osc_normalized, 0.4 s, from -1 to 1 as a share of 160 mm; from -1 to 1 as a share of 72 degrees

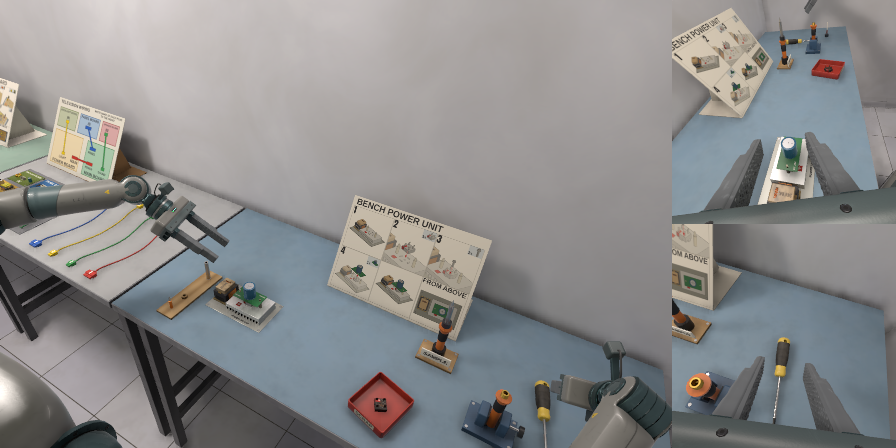R 671 -779 179, 64 7 -77, 10 -99 0, 54. L 683 117 208, 18 -80 -57, -98 -21 -1, 59. Base. Camera -15 -508 938, 76 31 -58, 41 -91 5

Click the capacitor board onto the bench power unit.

[0.000, 0.000, 0.000, 0.000, 0.000, 0.000, 0.16, -0.003, 0.009, 0.021, 0.000, 0.000, 0.000, 0.08, 0.000, 0.000, 0.000]
